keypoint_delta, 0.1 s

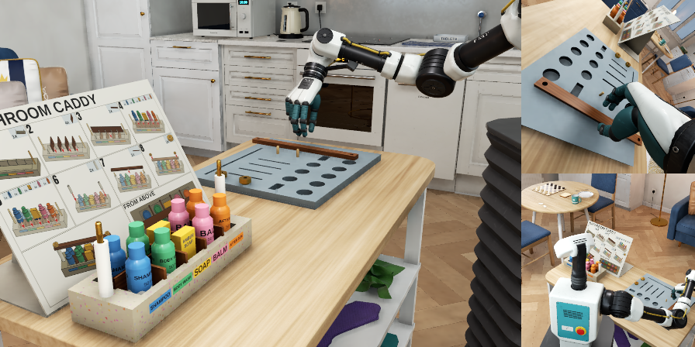R 122 353 1417, 0 100 0, -57 0 -83, 35, tips 15 22 125, 24 71 125, 6 72 125, -10 41 66, -22 39 59. Base. Camera 429, 0 32 95, 100 1 0

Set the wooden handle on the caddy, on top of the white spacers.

R488515497501500499502500499t500500500m500500500r500500499l500500500 B500500500
